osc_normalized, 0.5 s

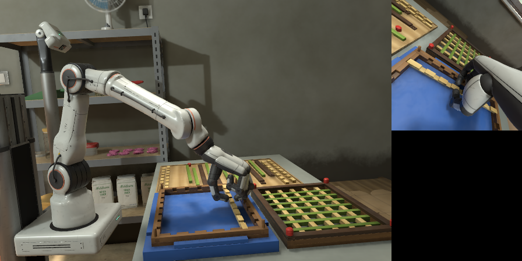R 639 -142 806, -1 0 -100, 100 7 -1, 5, tips 24 48 154, 26 85 156, 9 64 89, -15 61 80, -31 60 72. Base. Camera 593 -1077 1171, -6 99 -14, 100 5 -6

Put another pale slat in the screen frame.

[-0.114, 0.212, 0.297, 0.005, -0.021, -0.016, 0.82, -0.001, -0.045, 0.000, -0.006, 0.043, -0.007, 0.000, -0.011, 0.084, -0.002, -0.021, 0.071, 0.001, -0.021, 0.059, 0.000, 0.000, 0.000]
